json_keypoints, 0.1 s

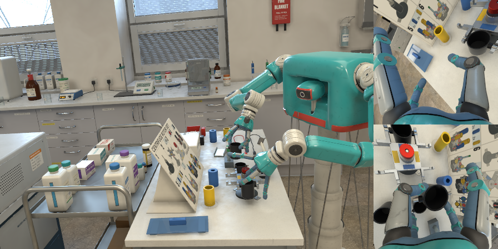R 476 -10 174, 54 16 -83, 30 -96 1, 43, tips 0 -28 123, 76 0 122, 0 29 122, -81 0 120. L 578 262 159, 54 -54 -65, -70 -71 0, 64, tips 0 40 123, 96 0 109, 0 -38 123, -93 0 111. Base. Camera 1091 1239 679, -30 -91 -28, -94 33 -8
{"right": {"points": [411.8, -28.4, 273.7, 467.1, 20.8, 174.0, 485.8, -39.8, 174.7], "thumb": [0.0, -27.5, 122.7], "index": [75.7, 0.0, 121.7], "middle": [0.0, 29.3, 122.4], "ring": [-80.7, 0.0, 120.2]}, "left": {"points": [513.6, 326.0, 237.0, 548.8, 231.6, 159.4, 608.2, 291.6, 159.3], "thumb": [0.0, 39.5, 123.4], "index": [96.0, 0.0, 108.7], "middle": [0.0, -38.3, 122.8], "ring": [-93.0, 0.0, 111.4]}, "base": [0.0, 0.0, 0.000]}

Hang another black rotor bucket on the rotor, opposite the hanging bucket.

{"right": {"points": [399.7, -1.4, 244.7, 455.8, 42.1, 145.0, 471.4, -3.9, 145.5], "thumb": [0.0, -9.9, 115.4], "index": [75.4, 0.0, 121.9], "middle": [0.0, 4.1, 111.2], "ring": [-84.8, 0.0, 117.3]}, "left": {"points": [513.3, 326.1, 236.6, 548.3, 231.5, 159.0, 608.1, 291.9, 158.9], "thumb": [0.0, 40.2, 123.3], "index": [96.8, 0.0, 108.2], "middle": [0.0, -38.6, 122.8], "ring": [-95.6, 0.0, 108.8]}, "base": [0.2, 0.0, 0.000]}
